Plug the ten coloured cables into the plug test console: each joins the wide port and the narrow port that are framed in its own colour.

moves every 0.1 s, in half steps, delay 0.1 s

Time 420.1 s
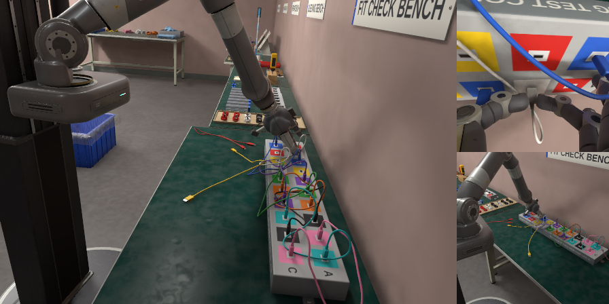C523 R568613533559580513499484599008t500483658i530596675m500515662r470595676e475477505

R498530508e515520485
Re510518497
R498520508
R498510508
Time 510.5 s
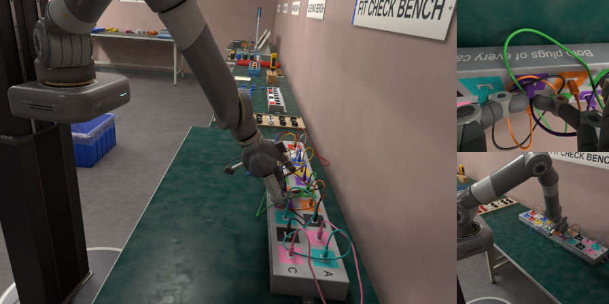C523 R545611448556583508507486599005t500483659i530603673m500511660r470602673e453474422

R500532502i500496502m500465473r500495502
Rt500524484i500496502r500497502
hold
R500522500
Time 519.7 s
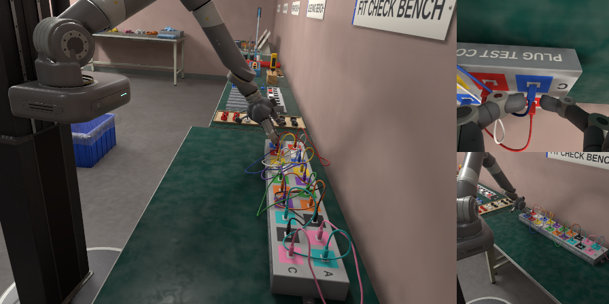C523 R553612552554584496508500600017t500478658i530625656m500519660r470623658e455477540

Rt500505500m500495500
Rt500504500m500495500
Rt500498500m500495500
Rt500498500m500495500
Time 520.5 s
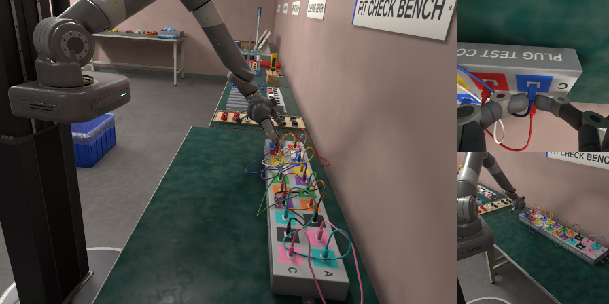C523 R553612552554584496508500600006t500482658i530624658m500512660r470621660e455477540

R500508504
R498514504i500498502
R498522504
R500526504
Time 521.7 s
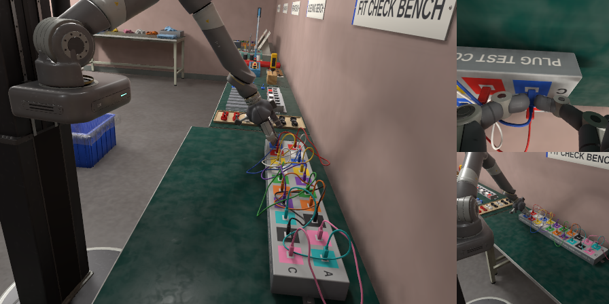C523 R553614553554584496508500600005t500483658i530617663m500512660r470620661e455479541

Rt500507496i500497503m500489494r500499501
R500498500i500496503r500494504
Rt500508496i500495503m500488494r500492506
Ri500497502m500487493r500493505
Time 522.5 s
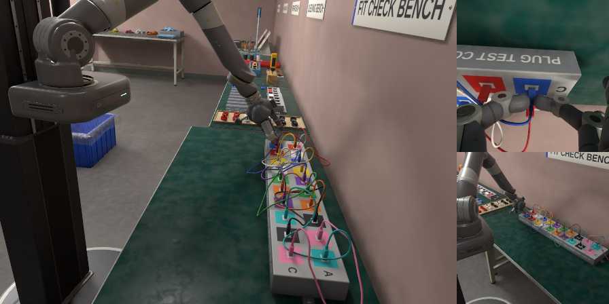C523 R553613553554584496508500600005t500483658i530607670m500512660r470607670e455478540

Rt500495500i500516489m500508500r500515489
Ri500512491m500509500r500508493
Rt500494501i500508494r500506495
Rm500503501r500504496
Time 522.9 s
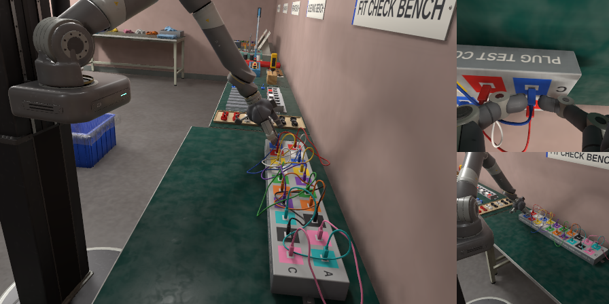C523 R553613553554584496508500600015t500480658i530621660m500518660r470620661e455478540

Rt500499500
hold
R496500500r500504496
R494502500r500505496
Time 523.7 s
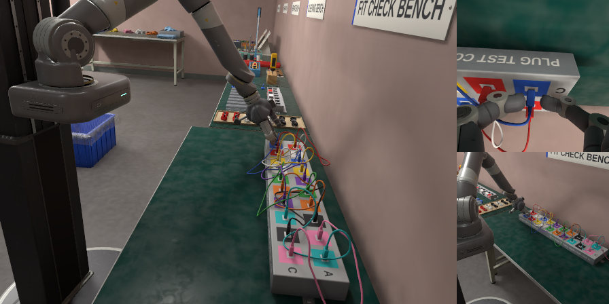C523 R552613553554584496508500600019t500478658i530625657m500520660r470625657e455478541

R506490500
R504490500
hold
hold
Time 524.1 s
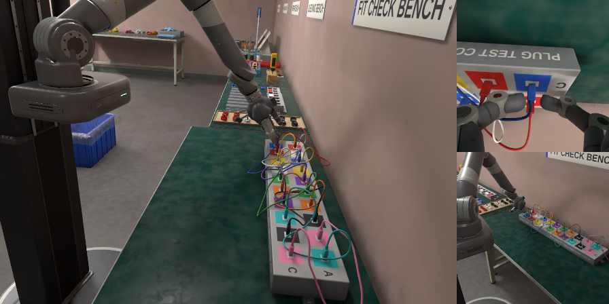C523 R553611553554584496508500600019t500478658i530625657m500520660r470625657e455477539

Rm500499500
Rt500505500m500495500
R500498500
Rm500495500
Rt500504500m500494500
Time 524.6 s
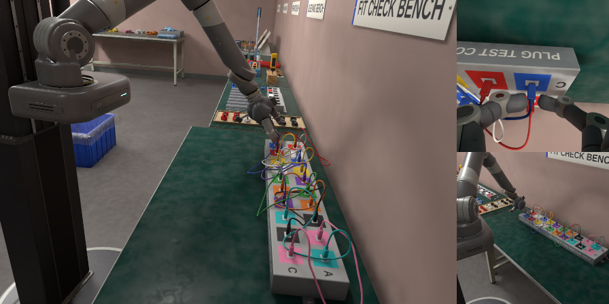C523 R553611553554584496508500600011t500481658i530625657m500516660r470625657e455477539

Rt500503500m500495500
Rt500503500m500494500
Rt500499500m500498499
Rt500503498i500498502m500494496r500498502
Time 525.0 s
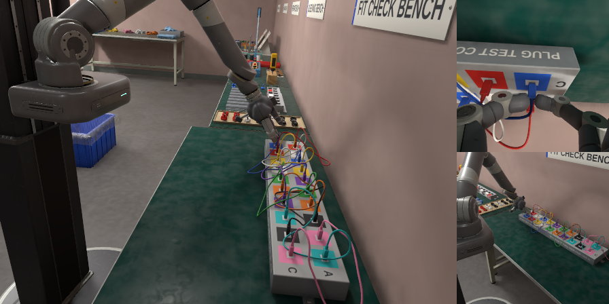C523 R553611553554584496508500600005t500483658i530625657m500512661r470625657e455477539

R500504500i500497503m500493496r500497503
R500510498t500504498
R500516498i500497502r500497502
R500520500t500505498i500498502m500492497r500498502
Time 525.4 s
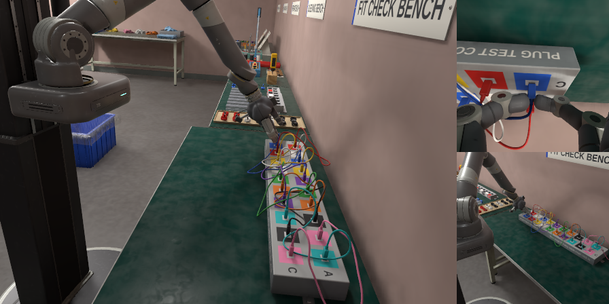C523 R553611553554584496508500600005t500483658i530622659m500512660r470622659e455477539

R500522500m500492496
R500524500t500506498i500496503m500491496r500496503
R500526500i500497502m500490496r500497502
hold
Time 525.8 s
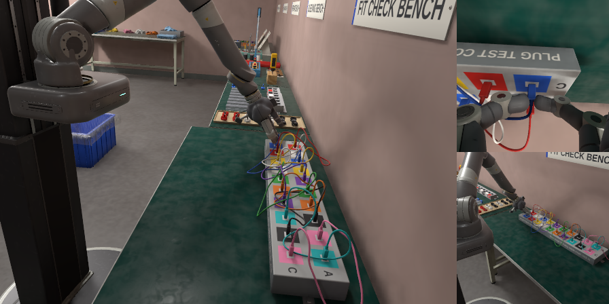C523 R553612553555584496508500600006t500483657i530619662m500512659r470619662e455478540

Rt500507498i500497502m500489496r500497502
Rt500508497i500496503m500488495r500496503
hold
Ri500497502m500488494r500497502
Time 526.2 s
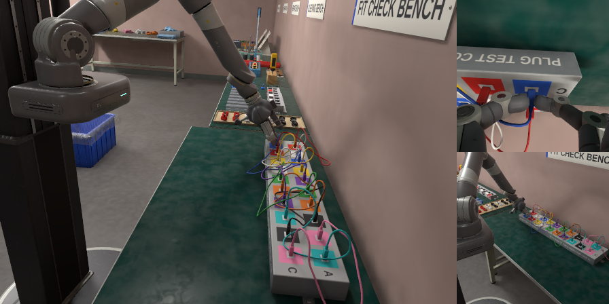C523 R553614553554584496508500600005t500483658i530615665m500511660r470615665e455479541

R500504500t500504497i500502499m500494496r500502499
R500502500t500498499i500508494m500503499r500508494
R500500500t500494501i500511492m500510501r500511492
R498496500t500493501i500508493m500511501r500508493
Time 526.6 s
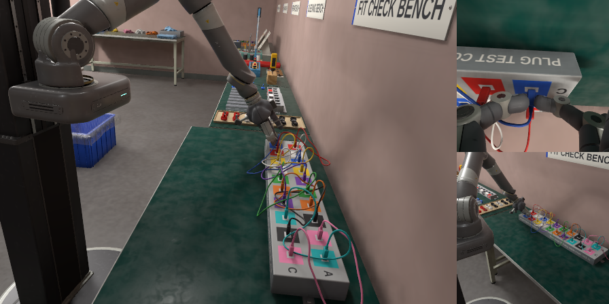C523 R553614553554584496508500600006t500482657i530618662m500512659r470618662e455479541

R494484500t500493501
R490476499t500496500m500503500
R488472499t500499500i500503497r500503497
R488474501i500504496r500504496
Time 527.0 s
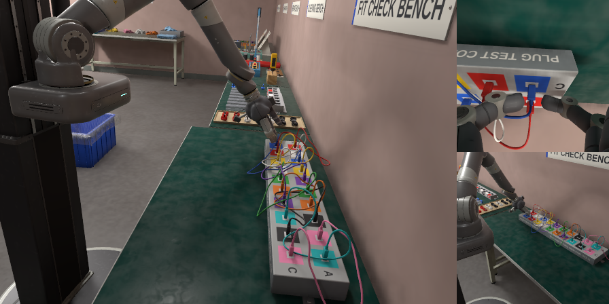C523 R552610553554584496508500600023t500476657i530622660m500522660r470622660e454476540

R488474503
R488472501
R488474499
R490476501
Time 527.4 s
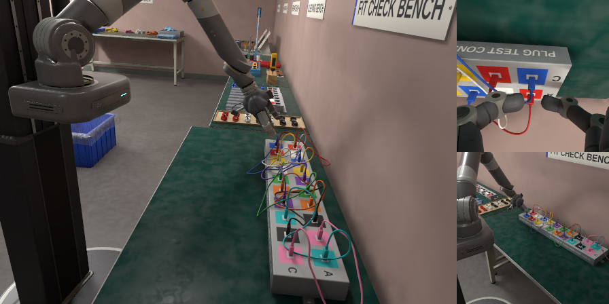C523 R549604553554584496508500600022t500476658i530622660m500522660r470622660e451471538

R494486500
hold
hold
hold
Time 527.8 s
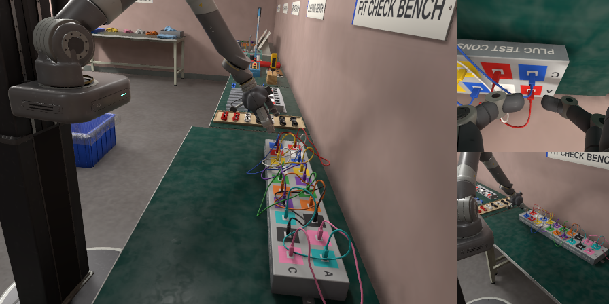C523 R548602553554584496508500600022t500476658i530622660m500522660r470622660e450468537

hold
R498496500
R486478497
R472454493
R457432488
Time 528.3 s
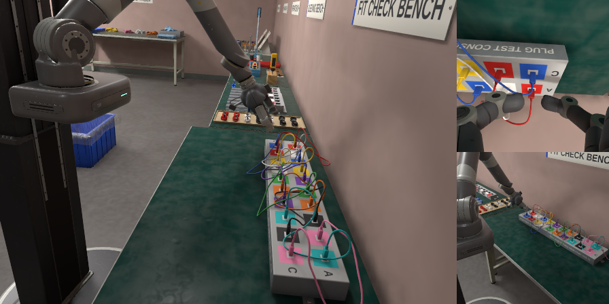C523 R546598553554584496508500600022t500476658i530622660m500522660r470622660e448466536

R447420481
R440420463
R439426443498500502500
R452444418500500504500
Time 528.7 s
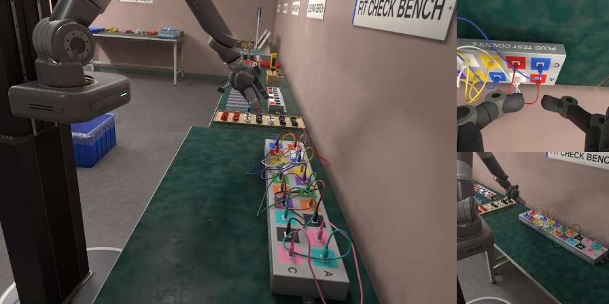C523 R534581547554584496507500600022t500476658i530622660m500522660r470622660e436451527

R465464398500502506500
R478480385498502508500
R486490383498500508500
R494498384500500508500
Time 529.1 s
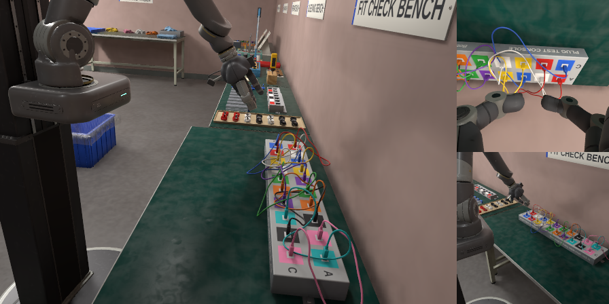C523 R526574524551586496507500600022t500476658i530622660m500522660r470622660e429440510

R498502388500500506500e507488440
R502502396500502506500e507494450
R503504406500502506500e511496449
R505504410500500506500i500505496r500505496e513498447
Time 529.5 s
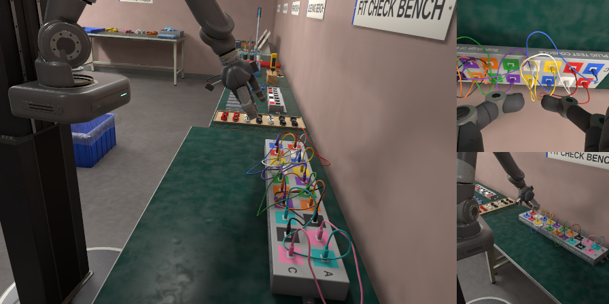C523 R526574500547588496508500600022t500476658i530622660m500522660r470622660e431437496

R505504412500500506500e513500449
R506504416500500506500i500503497r500503497e511502451
R504504430e510502455
R503504446498500504500
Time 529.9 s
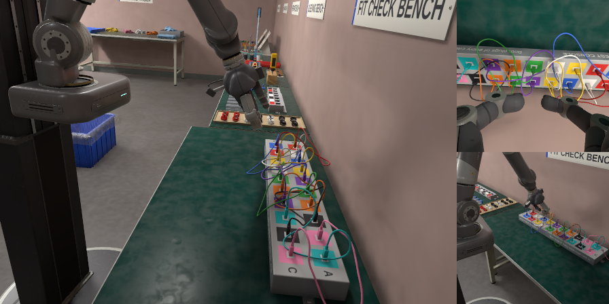C523 R527575481543590497508500600022t500476658i530625656m500522660r470625656e433437484

R500502468
hold
hold
hold
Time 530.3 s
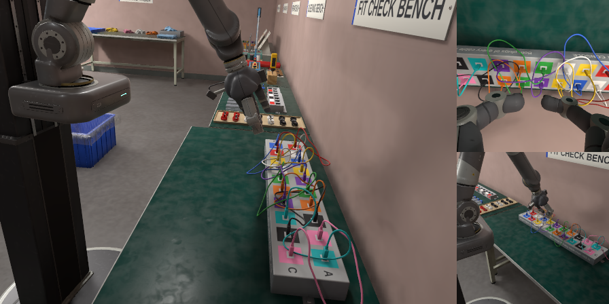C523 R527576475542591496508500600022t500476658i530625656m500522660r470625656e434437479

hold
hold
hold
hold
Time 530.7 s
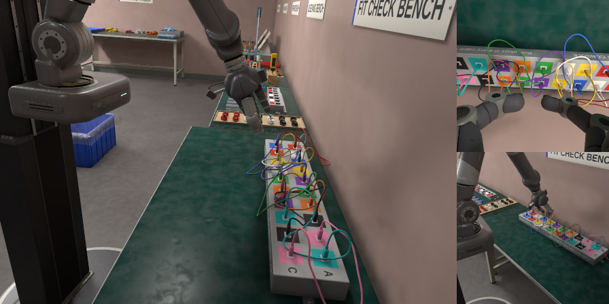C523 R527575475542591496508501600022t500476658i530625656m500522660r470625656e434437480

hold
hold
hold
hold
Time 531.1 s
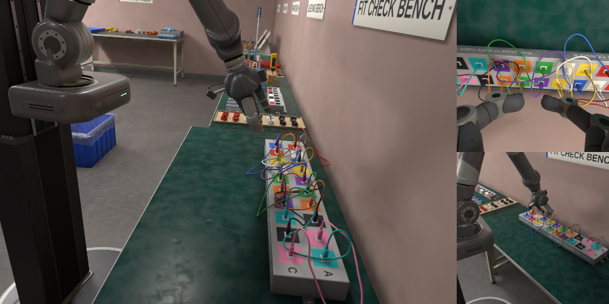C523 R527575475542591496508501600022t500476658i530625656m500522660r470625656e434437480

done
